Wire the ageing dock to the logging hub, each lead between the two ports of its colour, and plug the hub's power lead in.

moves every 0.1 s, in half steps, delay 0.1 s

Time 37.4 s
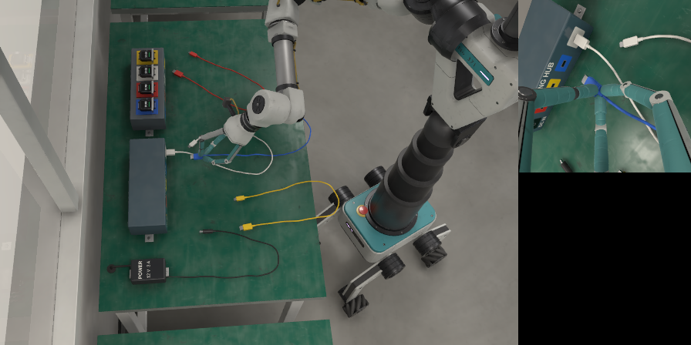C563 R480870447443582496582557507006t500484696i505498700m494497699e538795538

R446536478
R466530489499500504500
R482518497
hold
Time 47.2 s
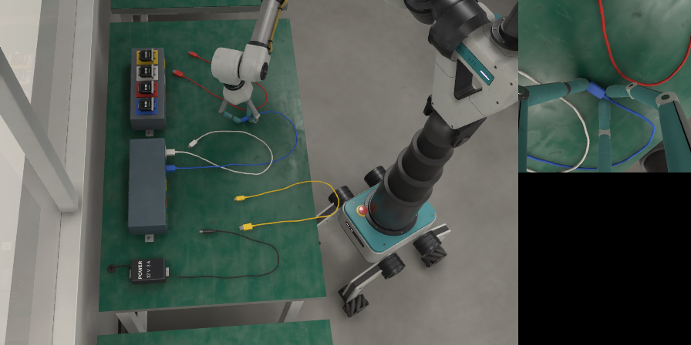C563 R513881488522597506594478527020t500470699i507504700m491505699e544780557

Ri500500499m501500500
Rt500503499i494496497m504498498
R507502501498500506500i493496498
R510500503495500519500
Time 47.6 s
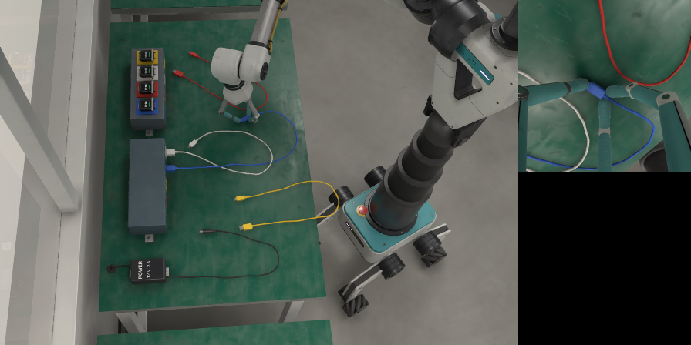C563 R513881488522597506594478527019t500470699i507504700m492505699e544780557

R515498504492500534500
R518496503488502541500
R518496503486502547500
R516496502486500547500
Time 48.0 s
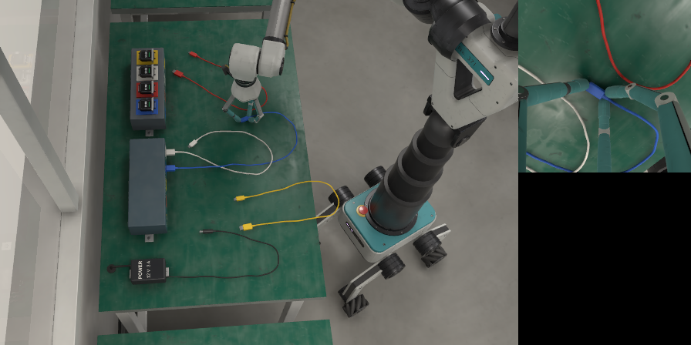C563 R513882489504600502596495527018t500471699i506504700m491504699e548777562

R517496501486500547500
R518496499486500547500
R518496499487498540500
hold
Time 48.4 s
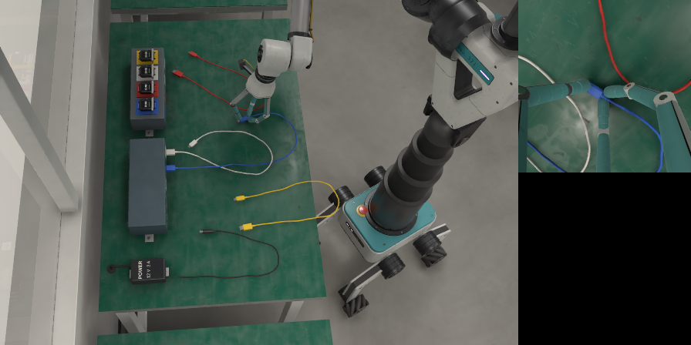C563 R513882489476597494593525526016t500473699i506502699m491503699e557772571

R508494496495498514500
hold
hold
R503498500
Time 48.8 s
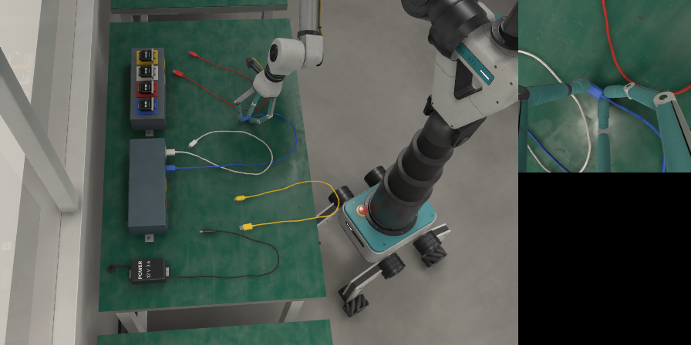C563 R514881488471595492592531526016t500473699i506502699m491503699e558771572

hold
Rt500505499i491496496m509497497
Rt500510498i484492493m515493494
Rt500513497i480490491m519491492
Rt500510497i479491491m520492492
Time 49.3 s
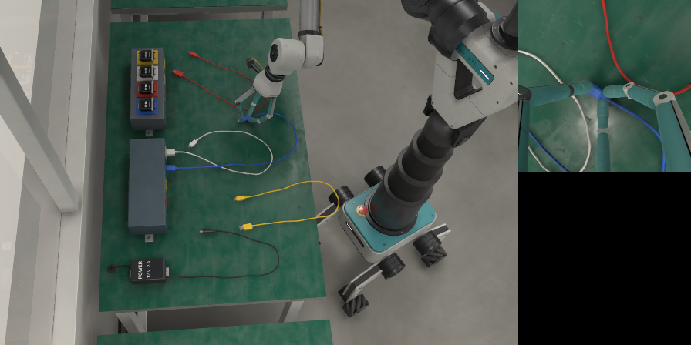C563 R514881488470595492592531526011t500478698i505500699m492501699e558771572

Rt500507498i479492491m521493492
Rt500505499i479493491
hold
Rt500505499i478493491m522494492
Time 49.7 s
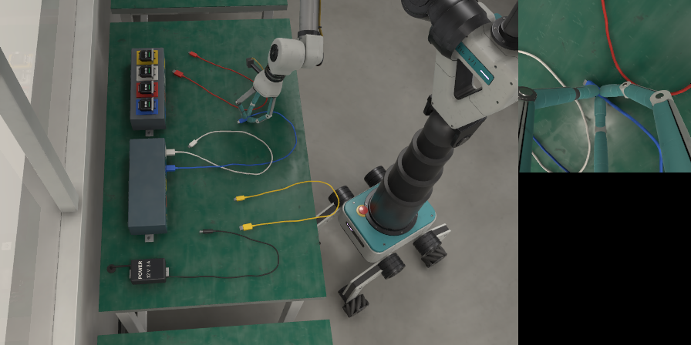C563 R514881488470595492592531526006t500485696i504497698m492498698e558771572

hold
R498492499t500504500i479494492m521495493
R496480499t500503500
R480470500499504504500i479494492m520495493
R460462499499506512500
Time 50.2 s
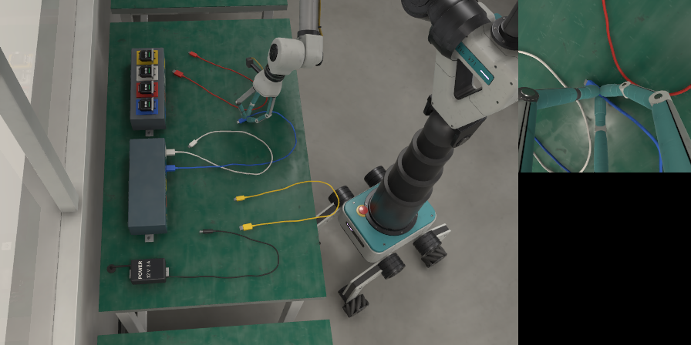C563 R513880488470595492592531526006t500486696i505497699m492498699e558771572

R433460501497510518500
R409464503496514525500i480494492
R392474502496516532500
R383484501495518536500
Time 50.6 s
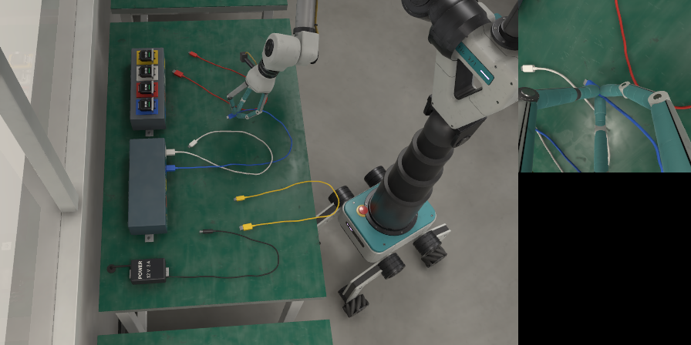C563 R501874489461592492590540520006t500486696i505496700m492498700e558770572

R379494500495518536500
R376502500495518536500e477534474
R383512501494516531500
R396518501496512525500
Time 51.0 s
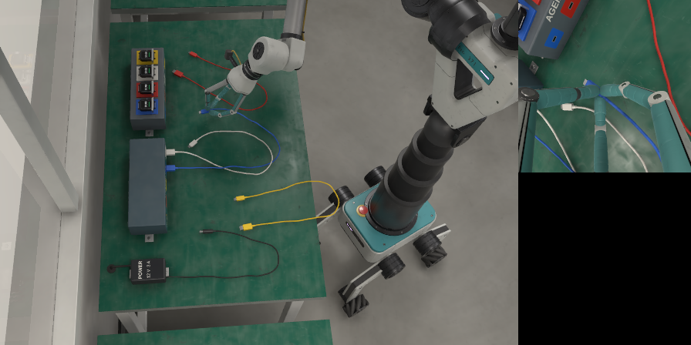C563 R480873489444582494582557510006t500486696i505496700m492498700e554776568

R417520499498506516500
R440520499i480495492
R461516498499502504500m520496493
hold
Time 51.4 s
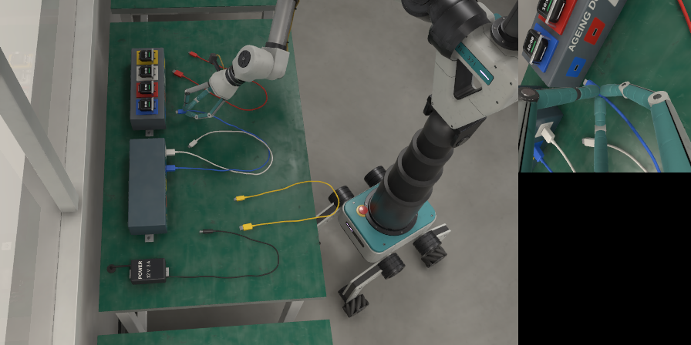C563 R467876489437578495577563506006t500486696i505497700m492498700e552780565

hold
hold
hold
R498496499500504500500
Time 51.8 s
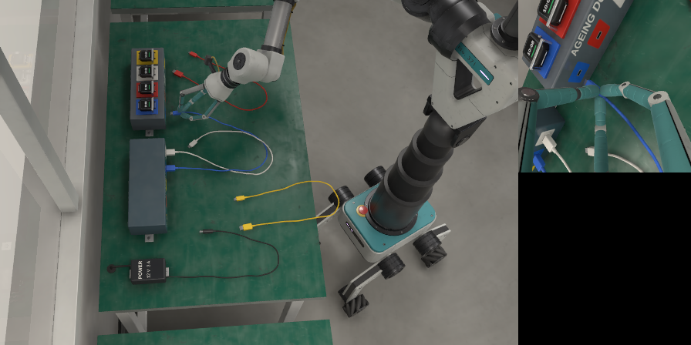C563 R465877489436577495577564505006t500486696i505497700m492498700e551781563

R491496498500508500500
R487496497500510500500
R486496499501510498500
R486496499501508498500
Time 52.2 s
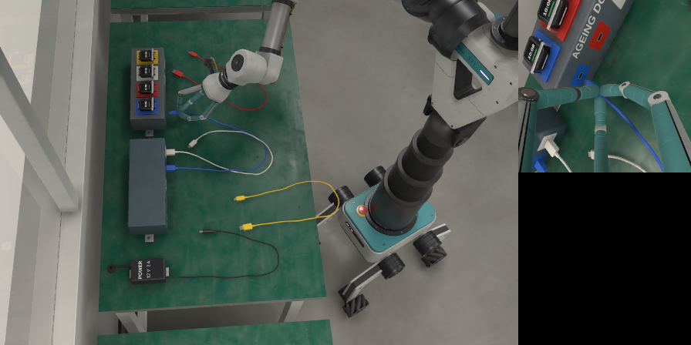C563 R463877489436577498577564503006t500486696i505497700m492498700e550782562

R488496499
R490496497
R491496498
hold
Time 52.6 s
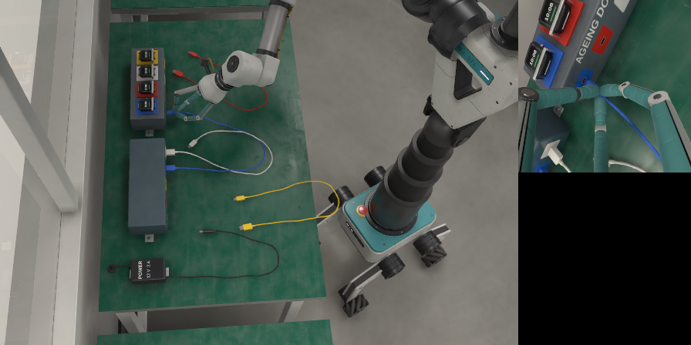C563 R461877489437578500578563501005t500486696i505497700m492498700e549783561

Ri480494492
hold
hold
R493496499t500508498i473490488m526491489
R488496499t500510497i470488486m529489487
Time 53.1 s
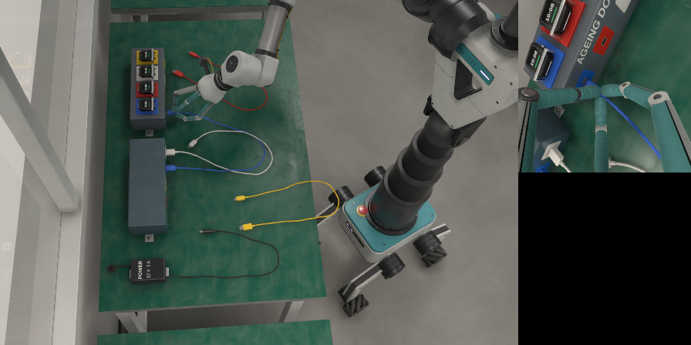C563 R461877489437578500578563501005t500487696i505497700m492499700e549784560

R484496498t500510497i470488485m530489486
R481494498t500510497m530488486
R480494497
R477492497
